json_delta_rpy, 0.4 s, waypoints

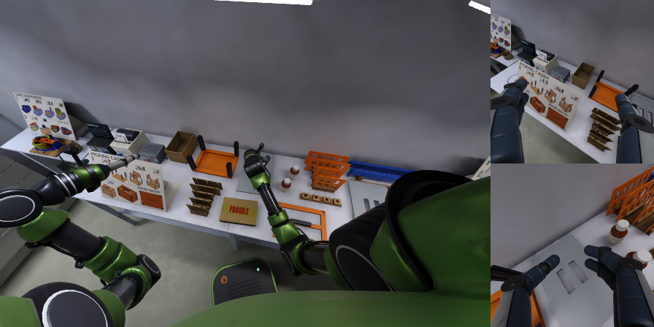R 625 -245 217, 46 -61 -65, -83 -56 -7, 36, tips 0 -27 145, 12 26 146, -12 26 147. L 524 333 488, 84 0 -54, 0 -100 0, 126, tips 0 75 145, 12 -74 147, -12 -74 147. Base. Camera 104 -17 922, 57 -14 -81, -24 -97 0

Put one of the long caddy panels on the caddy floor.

{"right": {"position": {"x": -30.3, "y": -161.8, "z": 0.5}, "rotation": {"roll": 8.5, "pitch": 3.4, "yaw": -23.5}, "thumb": {"thumb_x": 0.0, "thumb_y": 0.1, "thumb_z": 0.0}, "index": {"index_x": 0.0, "index_y": 0.1, "index_z": -0.1}, "middle": {"middle_x": 0.0, "middle_y": -0.1, "middle_z": 0.1}}, "left": {"position": {"x": 0.1, "y": -0.4, "z": 0.0}, "rotation": {"roll": 0.0, "pitch": 0.1, "yaw": 0.0}}, "base": {"forward": 0.0, "left": -0.2, "turn_left": 0.0}}
